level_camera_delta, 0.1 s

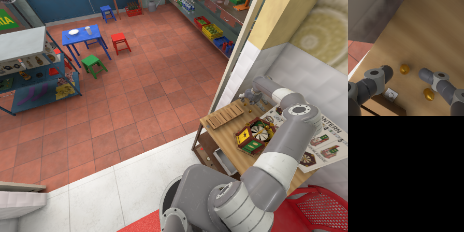R 580 874 655, 17 96 22, 88 -6 -47, 39, tips 0 -32 176, 30 125 157, 0 30 178, -30 125 157. Base. Camera 925, 0 86 51, 100 1 0

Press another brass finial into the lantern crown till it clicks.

R501514501500500500494t500504500i500500500m500496500r500499500 B500500500
